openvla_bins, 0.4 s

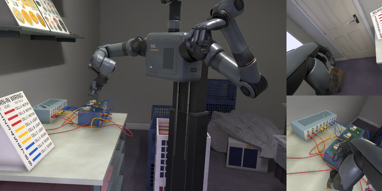R -298 6 1697, -38 93 -2, -23 -8 97, 10, tips 18 27 107, 26 65 109, 6 44 75, -13 40 66. L 190 -149 1049, -20 98 4, 79 14 59, 10, tips 18 -28 107, 26 -65 109, 6 -44 75, -13 -40 67. Base. Camera 1307, 4 -99 -16

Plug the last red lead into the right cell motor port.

108 130 125 129 125 127 28 128 128 128 128 128 128 128 128 128 128 128 128 128 128 128 128 128 128 27 128 128 128 128 128 128 128 128 128 128 128 128 128 128 128
